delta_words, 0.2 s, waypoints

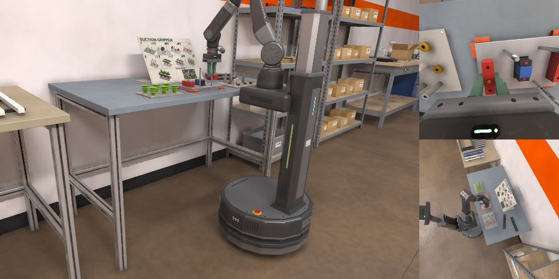R 21 229 1827, 0 100 0, -72 0 -70, 23. Base. Camera 1153, 1 33 94, 100 -5 0

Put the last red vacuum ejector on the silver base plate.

R down 4 close 23 B500500500
